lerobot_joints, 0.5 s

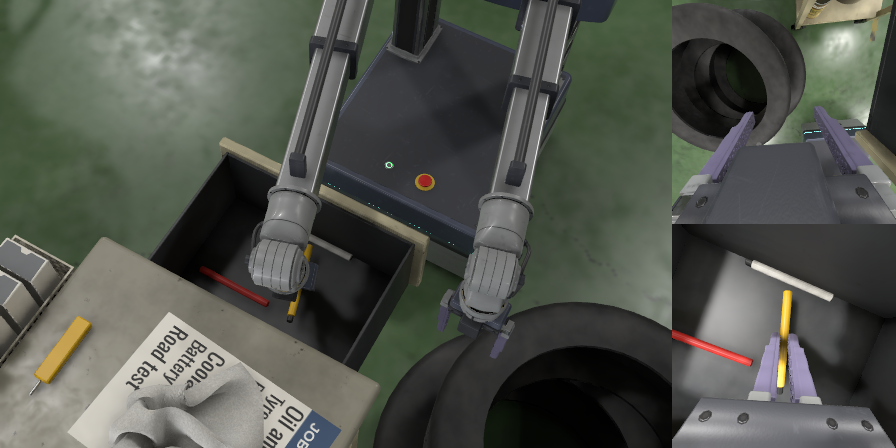R joints -17 237 231 1 -111 0, 798 66 833, -35 -9 -93, -29 96 2, 10. L joints 14 147 171 0 -90 -14, 747 345 817, 0 0 -100, 0 -100 0, 80. Torso joints 567. Camera 1315 418 2174, -42 -23 -88, -49 87 0
{"right_j1.pos": -17.2, "right_j2.pos": 237.3, "right_j3.pos": 230.8, "right_j4.pos": 1.1, "right_j5.pos": -111.0, "right_j6.pos": 0.4, "right_grip.pos": 13, "left_j1.pos": 14.0, "left_j2.pos": 147.2, "left_j3.pos": 170.9, "left_j4.pos": 0.0, "left_j5.pos": -90.1, "left_j6.pos": -14.0, "left_grip.pos": 100, "t1.pos": 567.0}

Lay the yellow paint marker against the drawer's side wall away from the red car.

{"right_j1.pos": -22.4, "right_j2.pos": 228.6, "right_j3.pos": 222.2, "right_j4.pos": -12.2, "right_j5.pos": -107.5, "right_j6.pos": -34.0, "right_grip.pos": 0, "left_j1.pos": 14.0, "left_j2.pos": 147.2, "left_j3.pos": 170.8, "left_j4.pos": 0.0, "left_j5.pos": -90.0, "left_j6.pos": -14.0, "left_grip.pos": 100, "t1.pos": 567.0}
